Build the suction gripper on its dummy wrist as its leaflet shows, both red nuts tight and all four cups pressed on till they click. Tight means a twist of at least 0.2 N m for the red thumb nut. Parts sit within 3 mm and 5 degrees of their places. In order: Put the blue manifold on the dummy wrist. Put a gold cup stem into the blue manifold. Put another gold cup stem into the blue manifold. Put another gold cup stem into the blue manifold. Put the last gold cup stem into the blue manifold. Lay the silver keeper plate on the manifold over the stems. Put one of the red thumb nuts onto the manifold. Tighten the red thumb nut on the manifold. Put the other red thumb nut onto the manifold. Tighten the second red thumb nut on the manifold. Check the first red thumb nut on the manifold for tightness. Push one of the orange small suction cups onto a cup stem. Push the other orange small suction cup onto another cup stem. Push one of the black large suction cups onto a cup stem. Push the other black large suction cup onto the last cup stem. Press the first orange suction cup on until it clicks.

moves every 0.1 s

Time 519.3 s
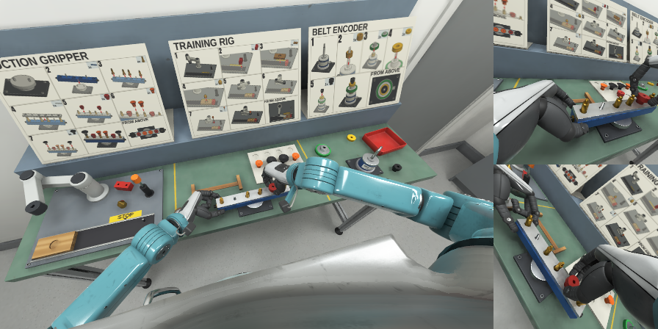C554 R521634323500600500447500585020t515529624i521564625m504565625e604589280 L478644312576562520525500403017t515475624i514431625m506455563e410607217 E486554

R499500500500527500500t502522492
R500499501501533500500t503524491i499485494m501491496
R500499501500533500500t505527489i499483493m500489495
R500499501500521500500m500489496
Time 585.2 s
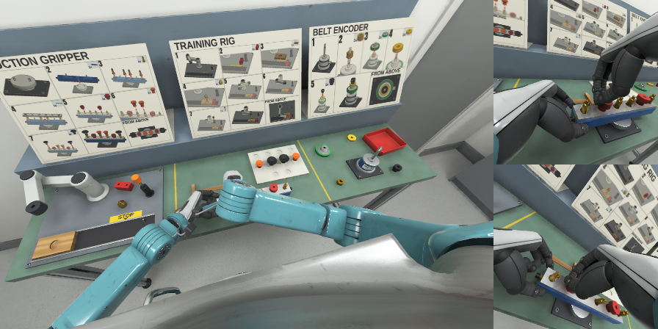C554 R489634315499600501495499600002t526544620i521557624m503563625e562606281 L479644312576561520525500403017t515475624i514431625m506455563e411607217 E486554

Rt499495502i501502501m501503501
Rt498495501i500503500m501504500
R506501499500498499500t497494501i500502500m501503500
R505501499500491499500t496494501i500502499m500503500e513496507
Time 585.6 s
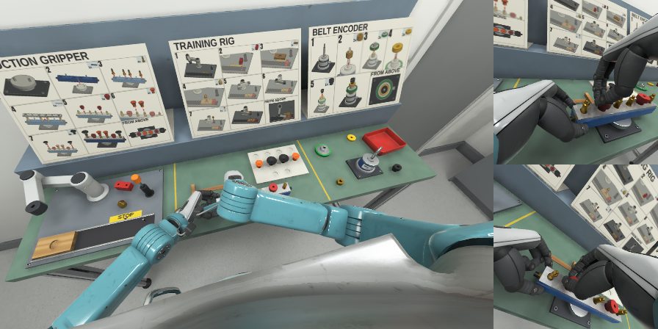C554 R490634315500600501493499600010t529540620i522562625m504567625e562606281 L479644312576561520525500403017t515475624i514431625m506455563e410607217 E486554

R504502499499483499500t493490502i500504500m500505500
R504501500499479499500t490486503i499506500m500503500
R503500500500477500500t488485503i499506501m500501500
R501500500500474501500t486488502i499505500
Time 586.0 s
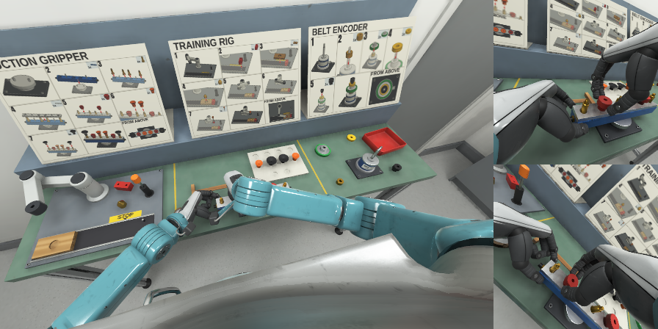C554 R491634315500600500463500593031t518524624i521569625m504570625e570603285 L478644312576562520525500403017t515475624i514431625m506455563e410607217 E486554

R500500500500475500500t493495501i499502500
R500500500500484500500t499501500
Ri500499500
Rt502503500
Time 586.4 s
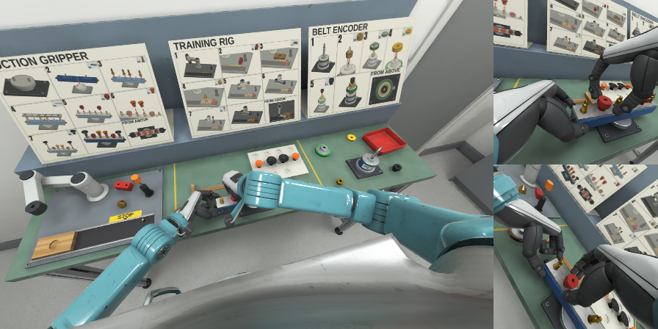C554 R491635315500600501446500584033t515523624i521570625m504570625e577599288 L479644312576562520525500403017t515475624i514431625m506455563e410607217 E486554

hold
R499500499t501502500m500498500
R498500499t500504500i500494500m500495500
R498500499t500504500i500491500
Rt500504500i500494500m500495500
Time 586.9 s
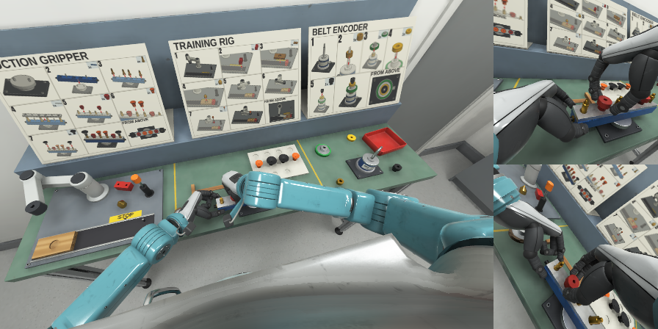C554 R490634315500600500446500584025t515526624i521566625m504566625e576600288 L479644312576562520525500403017t515475624i514431625m506455563e410607217 E486554

Rt500504500i500502500m500495500
Rt501500500i500499500m500501500
R500500499500502500500t501513496i500490497m500497498
R499500500500514500500t502524492i499483495m500493497
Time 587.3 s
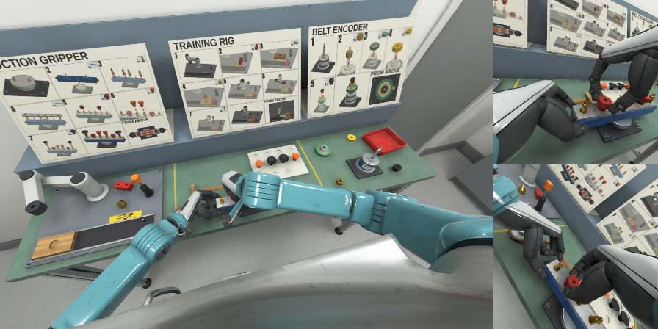C554 R490635315500600500449500586021t515529624i521564625m504565625e576600288 L479644312576562520525500403017t515475624i514431625m506455563e410607217 E486554

R499500500500528500500t502525491i499483494m500491496e475512490
R499500500500534500500i499483495m500491497
R500500501500532500500t506526490i499483494m501490496
R501500501500520500500t509529489i499482493m501488496
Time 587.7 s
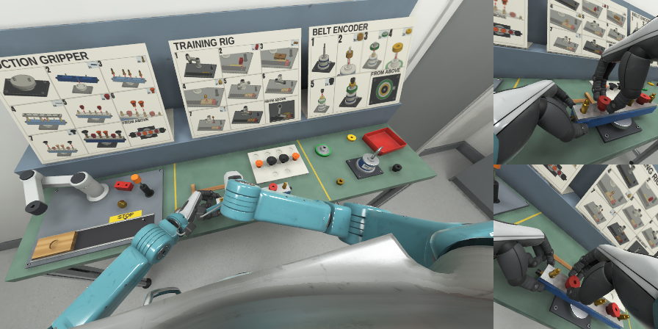C554 R490635315499600500491500600018t509530623i522561625m504565625e564605283 L479644312576562520525500403017t515475624i514431625m506455563e410607217 E486554

R501500500500508499500t512531487i498481492m501487495
R502500500i498482493
Rt509529489i498484494
Rt503521493i498488496m500490497
Rt499507498i499496499m500497499
Rt497499500i500501500m500501500
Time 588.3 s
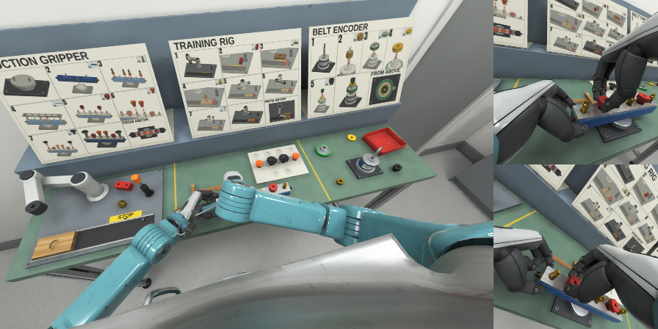C554 R490634315500600500495500600018t517531624i522561625m504566626e562606282 L479644312576562520525500403017t515475624i514431625m506455563e410607217 E486554

Rt497498500i500501500
R503500500500498500500t498498500i500502500m500502500
R503500500500491500500t499498500m500502500
R502501500500482500500t499497499i500503499m500504499
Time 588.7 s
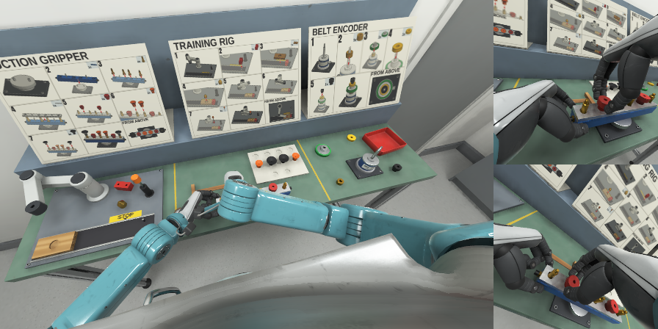C554 R490634315500600500490500600024t515528624i523565625m504568626e563605282 L479644312576562520525500403017t515475624i514431625m506455563e410607217 E486554

R502500500500474500500t499497500m500502500
R501500500500468500500i500502499e532484517
R501500500500465500500t500499500
R501499500500465500500i500501500 Lt504464486
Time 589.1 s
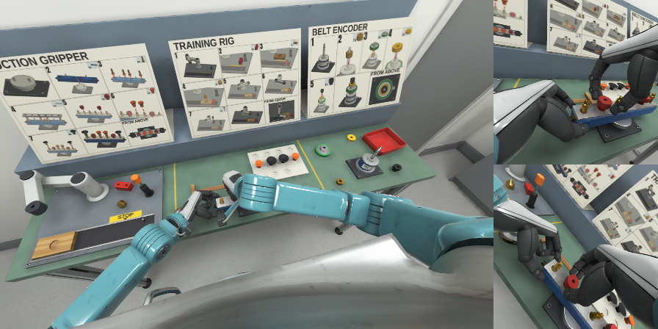C554 R491635315501600500449500586029t514525624i523567624m504570626e575600288 L479644312576562520525500403017t515475624i514431625m506455563e410607217 E486554

R500499499500468501500t501499500i499502501
R500499500499472501500
R500500500499483500500
hold
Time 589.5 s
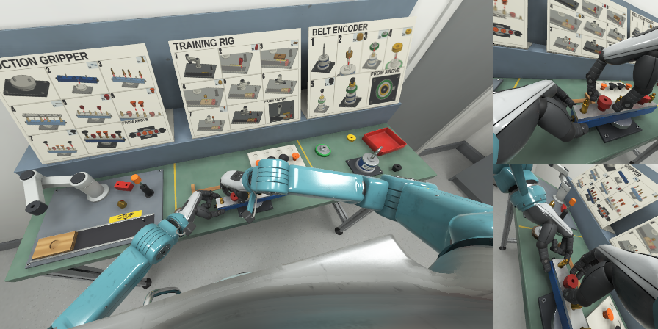C554 R491635315500600500421500561031t515524624i522569625m504570626e583593293 L478644312576562520525500403017t515475624i514431625m506455563e410607217 E486554

Ri500501500
hold
Rt500501501i500498500m500496500
Rt500507501i500495500m500494500
Rt500504500
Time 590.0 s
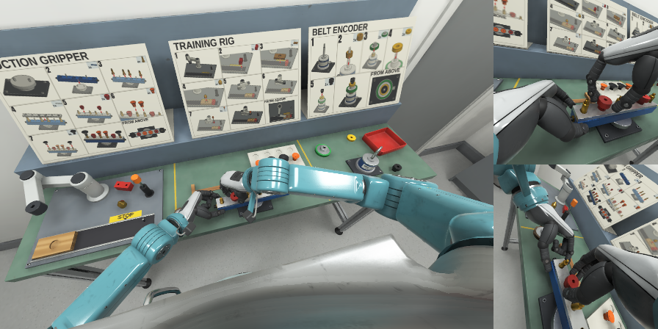C554 R491635315500600500420500560025t515527625i522567625m504566626e583593293 L479644312576562520525500403017t515475624i514431625m506455563e410607217 E486554

Rt500505500i500495500m500494500
Rt501506498i499497499m500498499
Rt502518495i499489497m500495498
R500500499500502500500t503529489i499483493m500492495
R500500500500512500500t503530488i499481493m501490496
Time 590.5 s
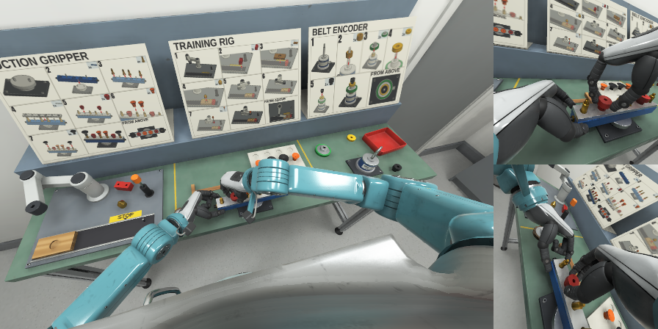C554 R491635315500600500422500563019t515531624i522565625m504564625e583593293 L479644312576562520525500403017t515475624i514431625m506455563e410607217 E486554

R500499500500523500500t503530488i499480493m501489496
R500499500501528500500t505530488
R500499501501529500500t507531487i498479492m500487495
R500499500500529500500t509529488i497482493m500489495e476514489
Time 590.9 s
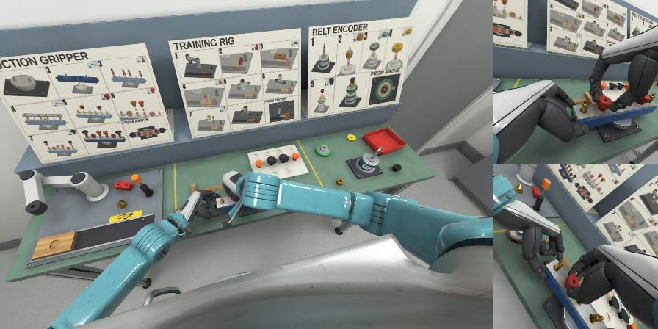C554 R491635315500600500454500589018t508531623i523563625m504564625e576600287 L479644312576562520525500403017t515475624i514431625m506455563e410607217 E486554

R501499501500530500500t511527490i497484494
R501500501500530500500t513524492i497486495m501490496
R500500500500527499500t513523492i498486495m501493497
R499499498500517499500t513522493i498487496m500496499
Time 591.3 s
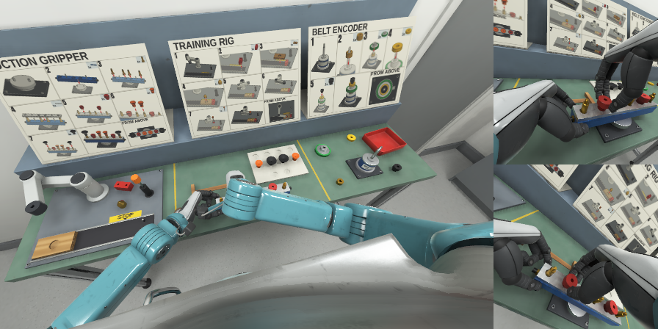C554 R491635315500600500493500600016t509531623i522564625m505560624e564605282 L478644312576562520525500403017t515475624i514431625m506455563e410607217 E486554

Rt513520494i499487496m500498500
Rt513519494m500499500
Rt514517495i499487496
Rt511513496i499491497
Rt503504499i499497499m500499500
R497500499t499500500i499500500m500501500
Rt500499500i500501500
